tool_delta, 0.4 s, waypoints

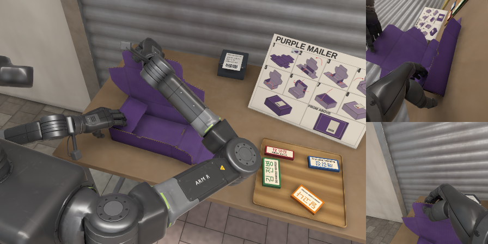R -151 573 817, -60 63 49, 37 -33 87, 0, tips 16 43 122, 20 54 124, 4 54 124, -12 53 122, -27 55 109. L -244 804 703, 17 87 46, -87 35 -34, 74, tips 15 -3 125, 21 -93 125, 4 -91 125, -12 -91 122, -27 -89 109. Base. Camera 1651, 0 74 68, 100 -1 0

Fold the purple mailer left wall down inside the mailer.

R500500501500500500501t502528485i500474485m501493497r500497499l500500500 L488502502493522529499t500499500i500502500m500501500r500500500l499497499 B500500500
